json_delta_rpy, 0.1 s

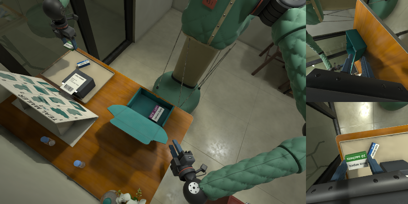R 575 -629 870, 0 0 -100, -8 100 0, 58. L 752 148 860, -63 -64 -43, 57 0 -82, 26. Base. Camera 966 65 1565, -44 -14 -89, -51 85 12

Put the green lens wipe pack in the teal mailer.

{"right": {"position": {"x": 1.9, "y": 21.7, "z": 0.0}, "grip": 0.49}}
